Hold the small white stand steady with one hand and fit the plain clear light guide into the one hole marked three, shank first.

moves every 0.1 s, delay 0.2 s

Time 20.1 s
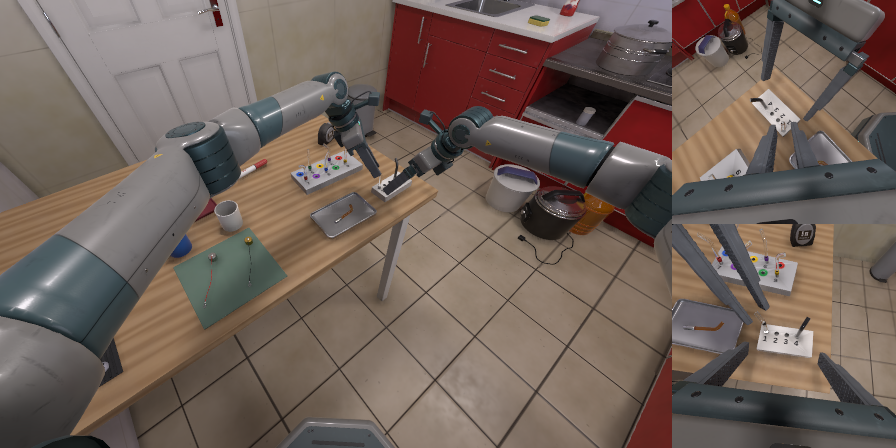C549 R549642412467587538576501564128e622570317 L531634413549587503507500400026e447570341

R493516506 L508516499501499500497
R494510504 L506512499500500500497
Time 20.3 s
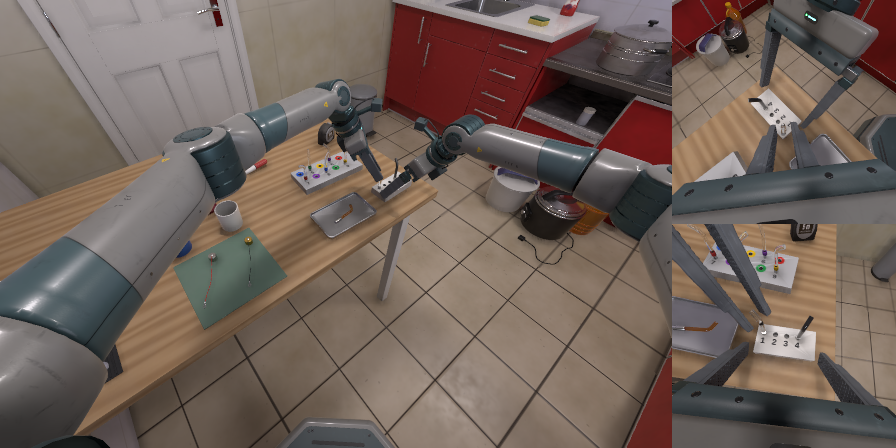C549 R548646413467587538576501565128e619573318 L532636413549587504508500400026e449572340

R496506503 L504508499
R498503501
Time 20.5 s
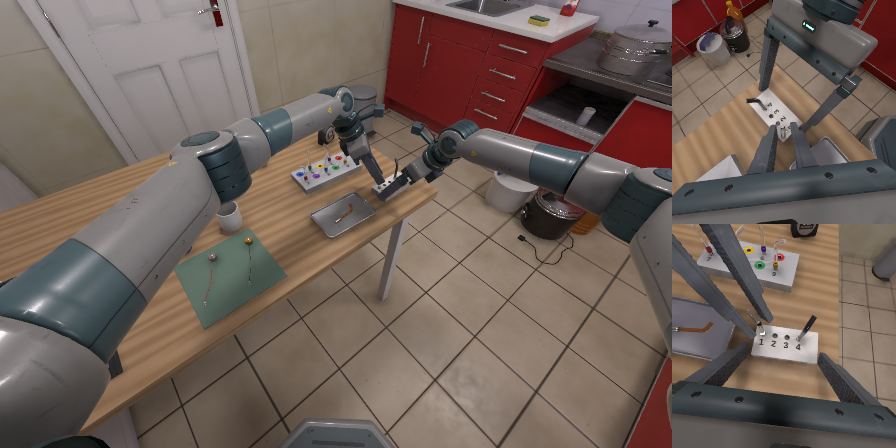C549 R547650415467587538576501565128e617575319 L534640413549587504508500400023e451573340

L501501497
hold
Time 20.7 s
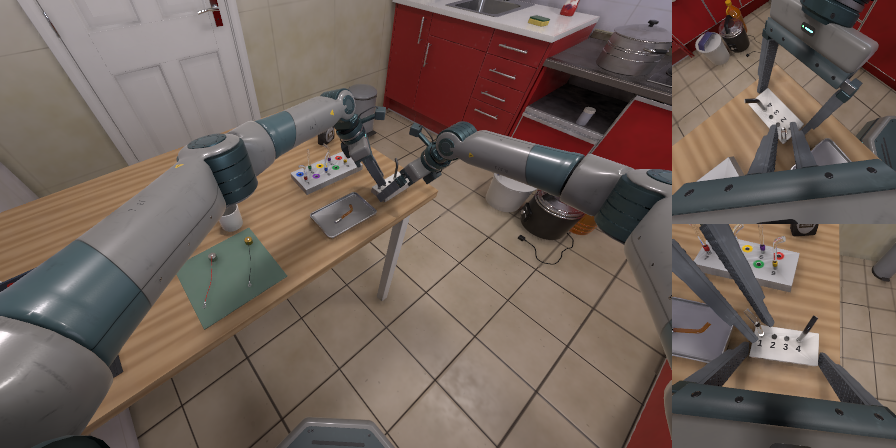C549 R547651415467587538576501564128e616576320 L535641413549587504508500400023e454574339

hold
hold
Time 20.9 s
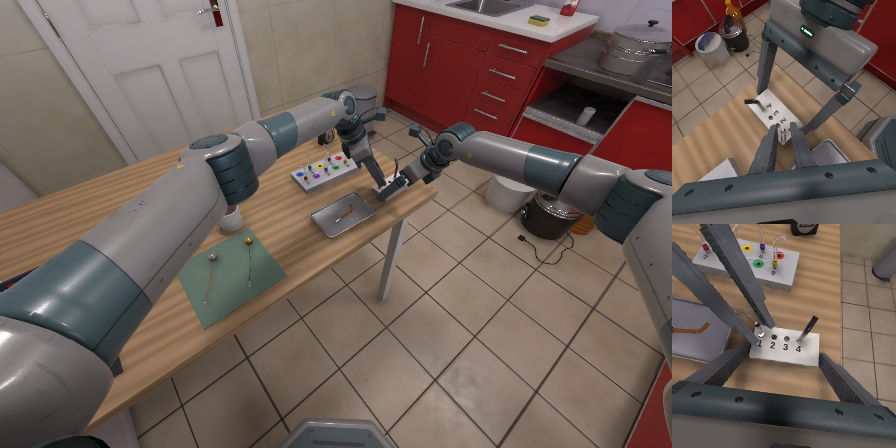C549 R546651416467586538576500564128e615576320 L535642413549587504508500400023e454574339

R499499499500500500478
hold
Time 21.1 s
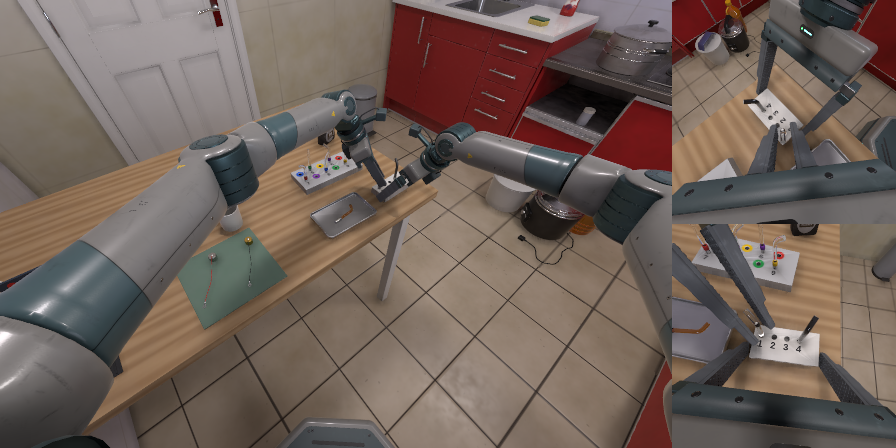C549 R546651416467586538577500564128e615577320 L535642413549587504508500400023e454575339

hold
hold
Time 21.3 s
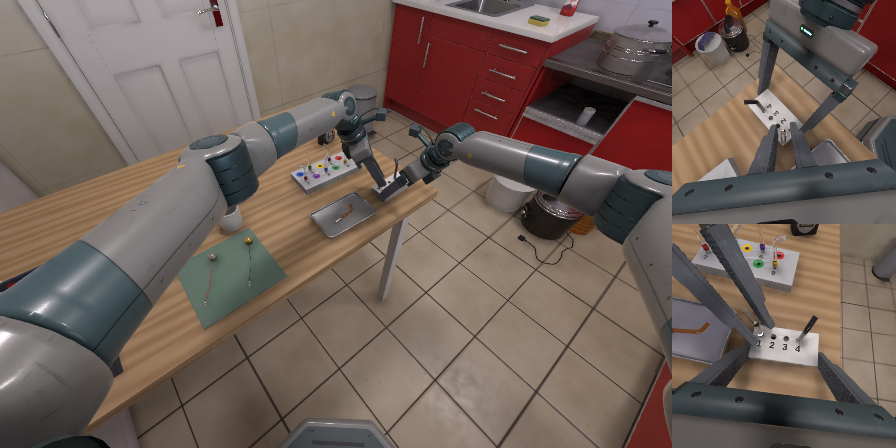C549 R546651416467586538576500564119e615577320 L535642413549587504508500400023e454575339

hold
hold
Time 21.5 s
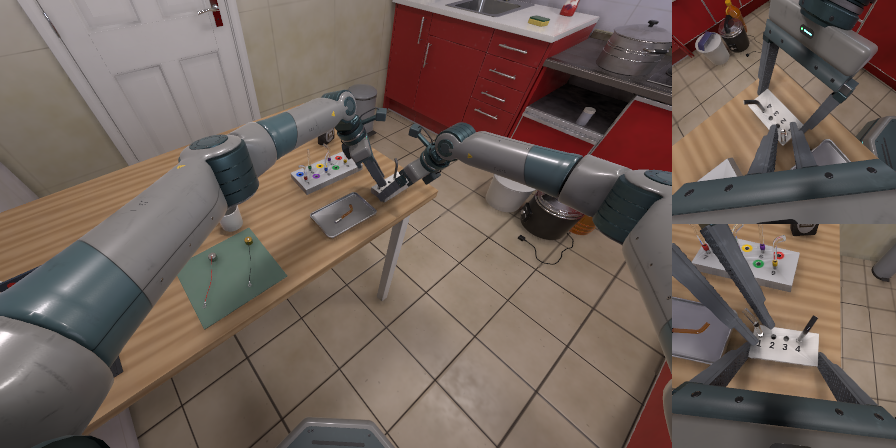C549 R546651416467586538577500564119e615577320 L535642413549587504508500400023e454575339

R499500499
hold
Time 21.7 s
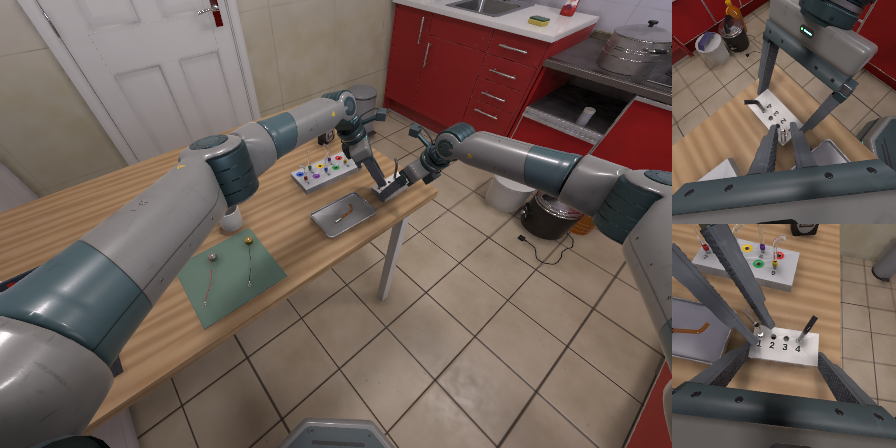C549 R546651416467586538577500564119e615577320 L535642413549587504508500400023e454575339

hold
L498499499500500499491
hold
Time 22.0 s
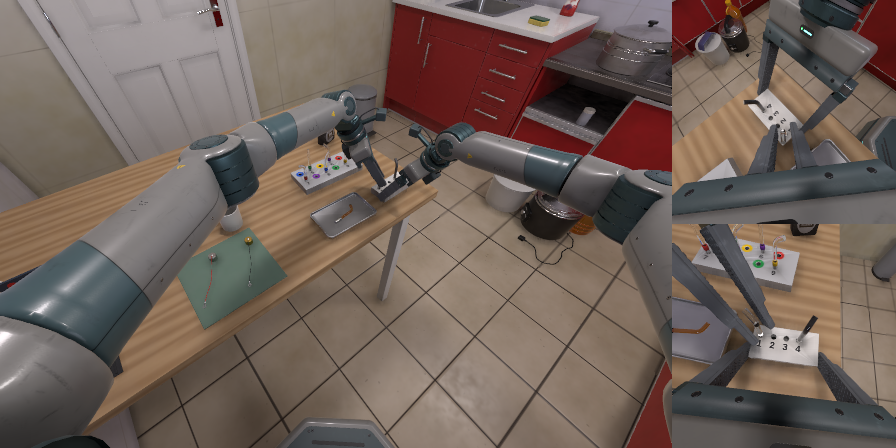C549 R546651416467586538576500564119e615577320 L535642413549587504508500400023e454575339

hold
hold
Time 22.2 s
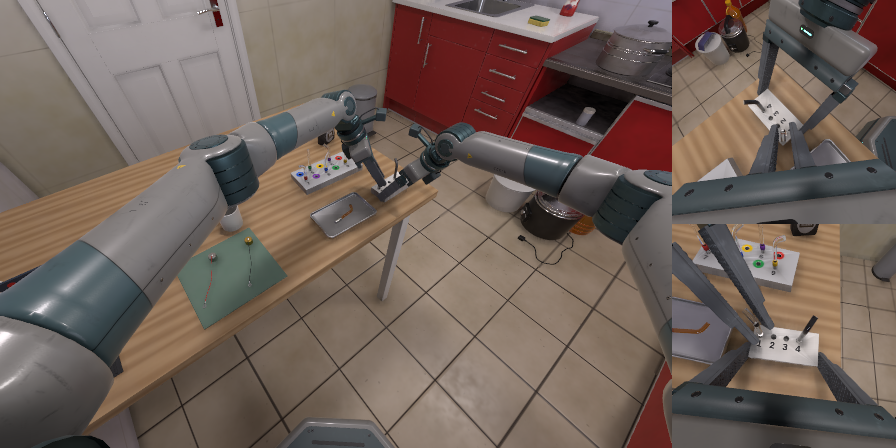C549 R546652416467586538576500564119e615577320 L535642413549587504508500400021e454575340

L499498498500500500486
hold
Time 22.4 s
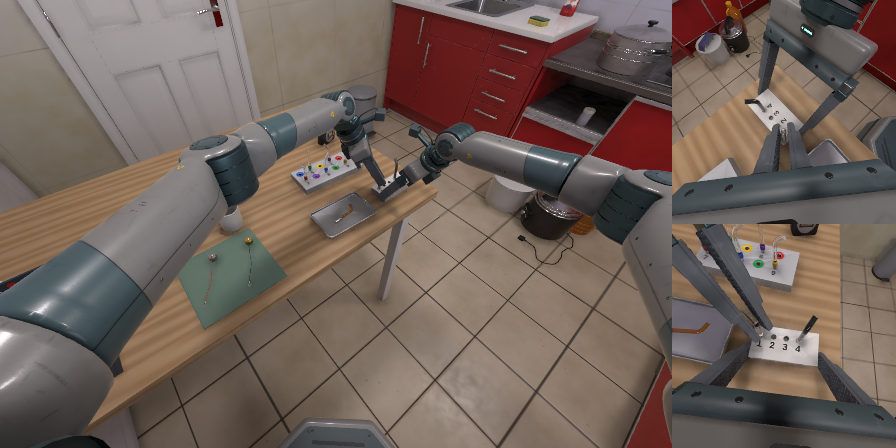C549 R546651416467586538576500564119e615577320 L535642414550587504508500400014e454575339

hold
hold
